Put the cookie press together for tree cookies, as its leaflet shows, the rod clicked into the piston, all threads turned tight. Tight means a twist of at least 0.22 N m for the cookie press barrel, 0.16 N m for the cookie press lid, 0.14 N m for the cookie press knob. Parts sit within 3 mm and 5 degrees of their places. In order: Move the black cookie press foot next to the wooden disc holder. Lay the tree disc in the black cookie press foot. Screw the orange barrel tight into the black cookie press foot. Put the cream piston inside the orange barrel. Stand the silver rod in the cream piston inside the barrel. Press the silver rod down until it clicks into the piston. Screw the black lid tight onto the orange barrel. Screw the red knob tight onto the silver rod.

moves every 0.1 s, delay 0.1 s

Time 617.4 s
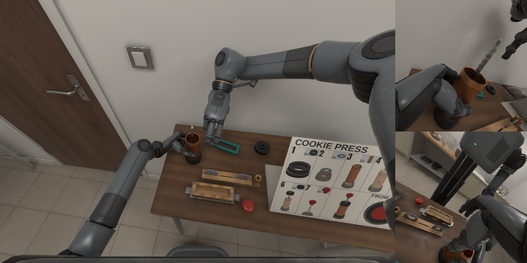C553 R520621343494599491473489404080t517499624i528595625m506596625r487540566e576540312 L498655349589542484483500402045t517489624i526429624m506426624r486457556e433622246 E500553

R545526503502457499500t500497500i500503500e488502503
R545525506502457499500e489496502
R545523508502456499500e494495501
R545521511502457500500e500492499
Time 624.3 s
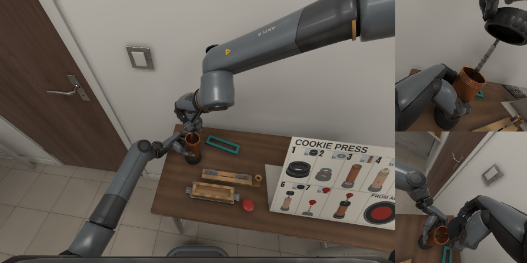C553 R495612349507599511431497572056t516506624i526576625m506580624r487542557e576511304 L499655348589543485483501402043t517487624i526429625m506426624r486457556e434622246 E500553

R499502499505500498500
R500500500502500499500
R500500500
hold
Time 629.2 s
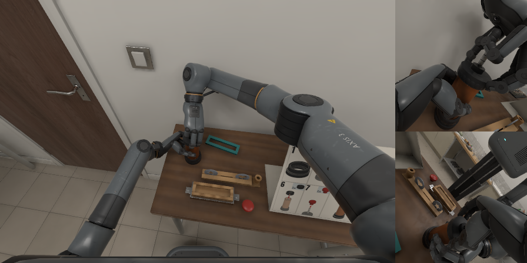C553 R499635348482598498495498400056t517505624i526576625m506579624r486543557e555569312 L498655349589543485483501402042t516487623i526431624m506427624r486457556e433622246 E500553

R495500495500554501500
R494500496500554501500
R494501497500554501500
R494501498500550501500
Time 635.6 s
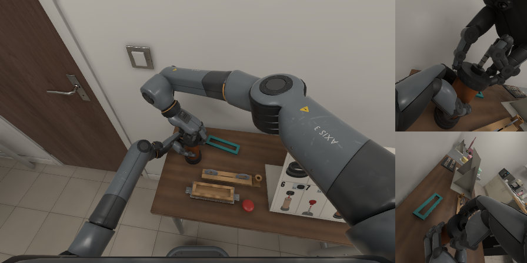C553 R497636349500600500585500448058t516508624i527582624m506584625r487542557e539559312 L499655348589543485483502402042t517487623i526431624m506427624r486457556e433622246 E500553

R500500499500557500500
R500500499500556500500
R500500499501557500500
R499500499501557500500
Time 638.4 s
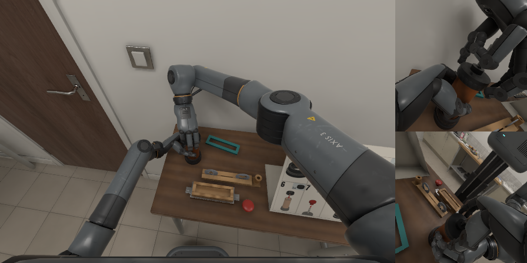C553 R497636349499600500523501403070t517503623i527589625m506589625r487540566e544567312 L499655349589543485483501402042t517487623i526431624m506427624r486457556e433622246 E500553

R501499502500446499500
R501499501500446499500
R501499501500446499500
R501499501500446499500
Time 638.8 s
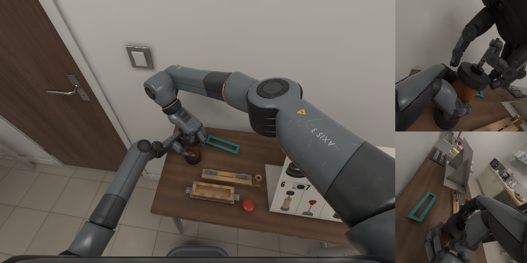C553 R497636349499600500587501451069t517504623i527589625m506589625r487540566e538560312 L499655349589543485483501402042t517487623i526431624m506427624r486457556e433622246 E500553

R500499501500446499500
R500499501500446500500
R500499501499447500500
R499500500499447500500
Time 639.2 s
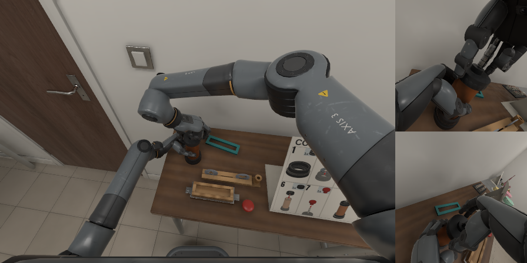C553 R497636350500600500595500531069t517504623i527589625m506589625r487540566e545549314 L499655349589543485483501402042t517487623i526431624m506427624r486457556e433622246 E500553

R499500499500447500500
R499500499500457499500
R500500498500478499500e513494500
R499500499
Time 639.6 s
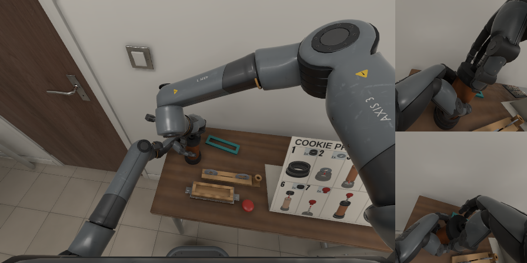C553 R496635350501600500553499585069t517504623i527589625m506589625r487540566e554539315 L498655349589543485483501402042t517487623i526431624m506427624r486457556e433622246 E500553

hold
hold
R500500500500502500500t500506500i500495500m500495500
hold
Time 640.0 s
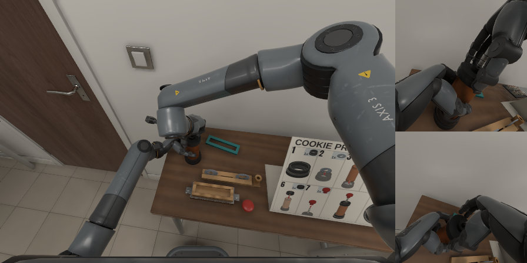C553 R496636350500600500553499585069t517504623i527589625m506589625r487540566e556539315 L499655348589543485483501402042t517487623i526431624m506427624r486457556e433622246 E500553

R501500500500503500500t500501500i500495500m500495500
R501499500500504500500t500499500i500495500m500495500
R500500501500505501500i500495500m500495500
R500500500500508501500i500495500m500495500
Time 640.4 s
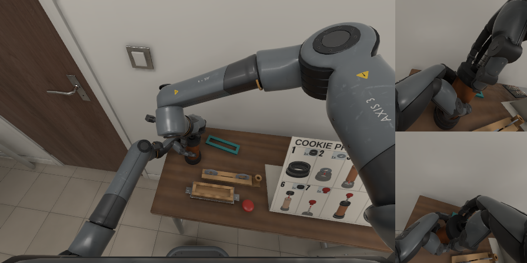C553 R497636350500600500557499582062t517504623i527582625m506583625r487540566e555539315 L499655348589543485483501402042t517487623i526431624m506427624r486457556e433622246 E500553

R500500499500519500500i500499500m500501500
R500501499500532500500t500510500i500498500m500497499
R500501500500544500500t501518499i500494499m500493498r500500497
R500501500500552500500t501523499i499490499m500488498
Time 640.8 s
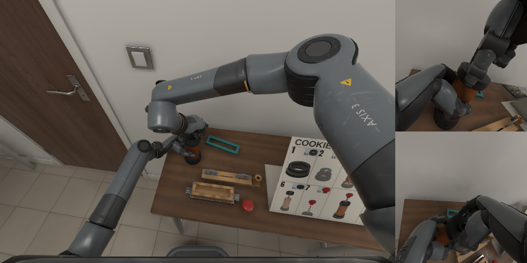C553 R497636350500600500582500557059t517506623i527581625m506582625r487540566e551543315 L498655348589543485483501402042t517487623i526431624m506427624r486457556e433622246 E500553

R500501499500555500500i499490499r500500497
R500501498500556500500t502522498i499488499m500486497r500500497
R500501498500556500500r500500497
R500501499500556500500r500500497
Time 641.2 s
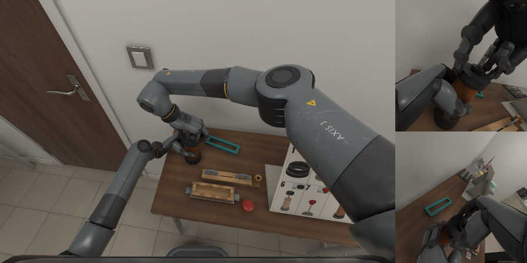C553 R497636350500600500597500477057t517508624i527580625m506582625r487540562e541555313 L498655348589543485483501402042t517487623i526431624m506427624r486457556e433622246 E500553

R499502499501555501500
R499502499501555501500r500501497
R499502499501555501500
R499502499501554500500
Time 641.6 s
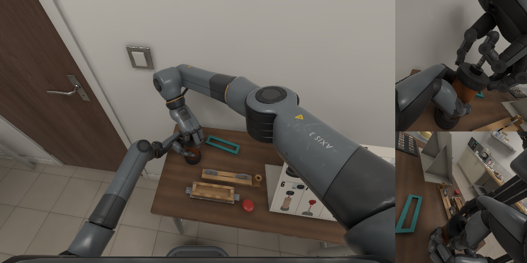C553 R497636349500600500547500412057t517508624i527580625m506582624r487541558e537564311 L498655349589543485483501402042t517487623i526431624m506427624r486457556e433622246 E500553

R499502500501548500500m500487498r500501499
R499502501501540501500
R498501501501530501500
R498501501501523501500
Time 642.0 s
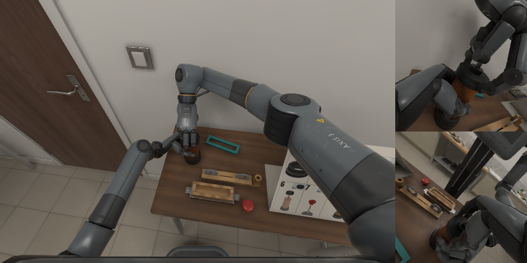C553 R497636349501600499482500402057t515507623i526579625m506582625r487542557e549569312 L498655349589543485482501402042t517487623i526431624m506427624r486457556e433622246 E500553

R498501502501513501500t504523498r500501499
hold
R499502502
Rt506523498
R500502502501502500500
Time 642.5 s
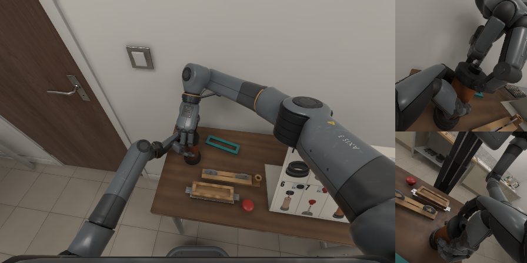C552 R497636349500600499467499406057t514507623i526579625m506581625r486543556e555571312 L498655348589543484482501402040t517486623i525432624m506427624r486457556e433622246 E500553

R500502502501507500500
R500502502501511500500
R501501501501512500500
R501501501502510500500
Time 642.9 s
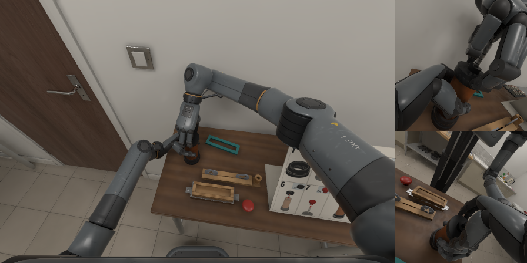C553 R497636349500600499459499409057t516507623i526579625m506581625r486543556e558571311 L499655348589543485482501402037t517484623i525433624m506428624r486457556e433622246 E500553

R501501501501506500500
R500501501501503500500t507523498
hold
hold
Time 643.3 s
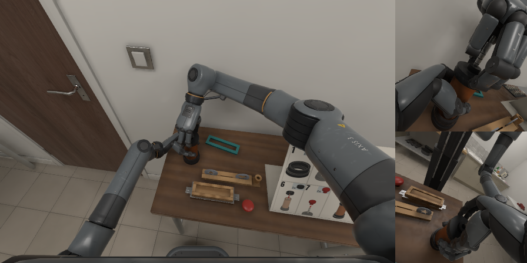C553 R497636349500600499451499413057t514507623i526578625m506581625r486543556e561572311 L498655348589543484482501402036t517484623i525434624m506429624r486457556e433622246 E500553

R501501501t506518499i499493499m500490498
Rt502506500i500498500m500497500
R501500501t500499500i500501500m500501500
R500498501500500499500t500499500i500501500m500501500
R500488501500492499500t500498500i500502500m500501500
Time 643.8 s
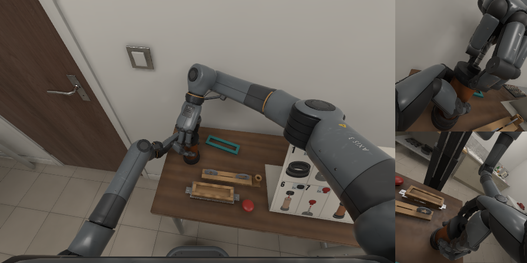C553 R497636349500600500451500413059t514506623i526579625m506583625r486543556e562572311 L498655348589543484482501402036t517484623i525434624m506428624r486457556e433622246 E500553

R500475500500482500500t500498500i500503500m500502500
R500460500500472500500t500495500i501507500m500507500r500499502
R501452498500465500500t501495500i501510500m500508500r500499505
R508455491500462499500t502498500r500497506e493467506
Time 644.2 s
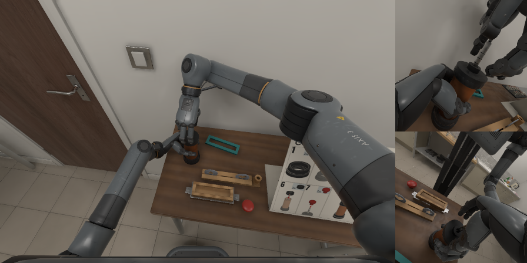C553 R497626349500600500474500403065t514503623i527583625m506586625r486542557e557566313 L498655348589543485483501402036t517484623i525434624m506428624r486457556e433622246 E500553

R518466482500461499500t502501500r500498506e509462506
R529487473499461499500r500499505e523462503
R536507465499462499500r500500504e528461500 Le499501500
R539518462498461499500e528468497 Lt502465490i500514496m499518494
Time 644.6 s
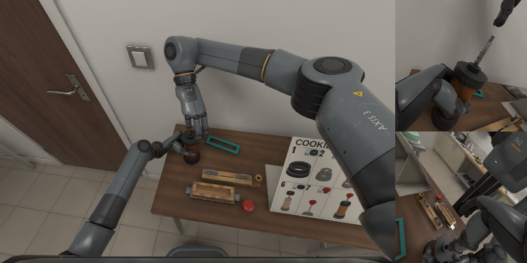C553 R504611342500600501532501405073t516502623i528591625m506591625r487540564e560550315 L499655349589543485483502402036t517484623i525434624m506428624r486457556e434622246 E500553

R537521463498462500500e525482496
R536524463499461500500e524490495
R536525464499461499500
R536526465499461499500
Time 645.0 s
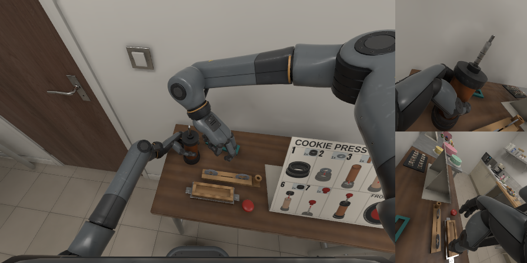C553 R519621326500600501579501438073t516502623i528591625m506592625r487540566e572540314 L499655349589543485483502402036t517484623i525433624m506428624r486457556e433622246 E500553

R535527465499461500500
R533528466499461500500
R532529467499461499500
R530532469499462499500
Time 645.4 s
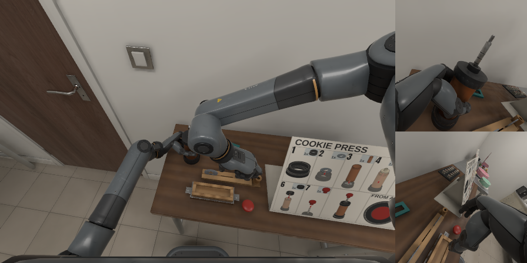C553 R534632311499600500600501493073t516502623i528591625m506592625r487540566e580538311 L498655348589543485483502402036t517484623i525433624m506428624r486457556e433622246 E500553

R528534471500463500500e507509498
R520533479500468500500e502512501
R512531487500473500500
R505525495500480500500
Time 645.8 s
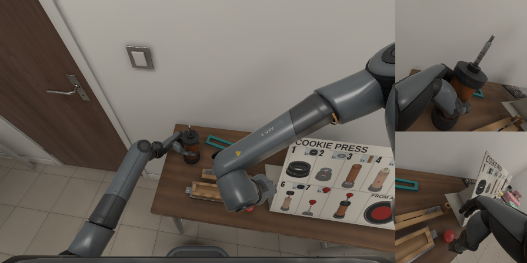C553 R546647298500600500589500546073t516502623i528591625m506592625r487540566e583541310 L498655349589543485483502402036t517484623i525433624m506428624r486457556e433622246 E500553

R501518499500487500500
R499509500500494500500
R500503500
hold
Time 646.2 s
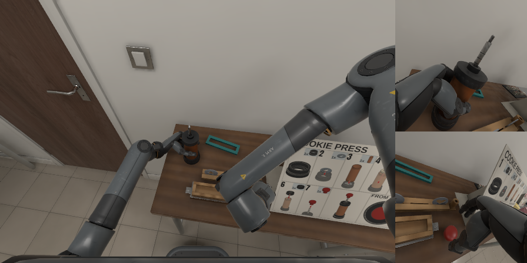C553 R548655297500600500576500565073t516502623i528591625m506592625r487540566e580545311 L499655348589543485483502402036t517484623i525433624m506428624r486457556e433622246 E500553

hold
R499507500t501504500i500498500m500498499
R499515500t501506500i500495500m500495499
R499520500500500499500t500506500m500495500
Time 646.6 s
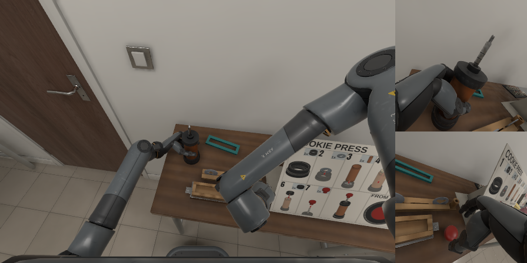C553 R548656297500600500576500565072t516503623i528591625m506591625r487540566e580547312 L498655349589543485483502402036t517484623i525433624m506428624r486457556e433622246 E500553

R499520500t500506500i500495500m500495500
R499517500t500505500i500495500m500495500
R500514500t500505500i500495500m500495500
R500510500t500504500i500495500m500495500
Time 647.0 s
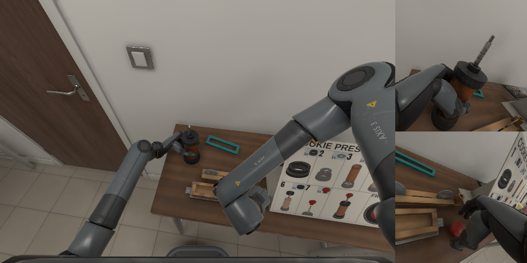C553 R547665297501600500576500565058t517510623i527584625m506585624r487540566e577554312 L498655348589543485483502402036t517484623i525433624m506428624r486457556e433622246 E500553

R500506500t500504500i500495500m500495500
Rt500504500i500495500m500495500
Rt500504500i500495500m500495500
R500500500t500504500i500495500m500495500
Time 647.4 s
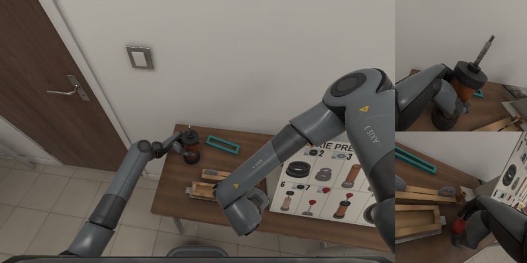C553 R547668297501600500576500565047t517515623i526578625m506578624r487540566e576556312 L498655348589543485483502402036t517484623i525433624m506428624r486457556e433622246 E500553

Rt500504500i500495500m500495500
Rt500504500i500495500m500495500
Rt500504500i500495500m500495500
Rt500499500i500495500m500501500
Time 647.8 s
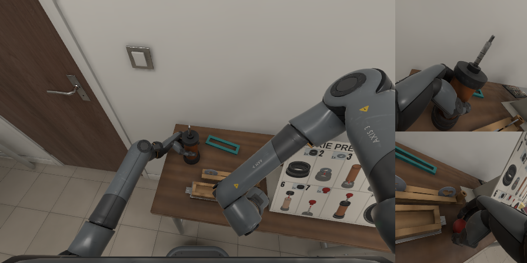C553 R547668297501600500576500565037t517519623i526572625m506573625r487540566e576556312 L498655348589543485483502402036t517484623i525433624m506428624r486457556e433622246 E500553

Ri500495500m500501500
Rt500501500i500499500m500499500
Rt501516497i500494498m500492498r500500499
Rt502528494i499489497m500487496r500500497
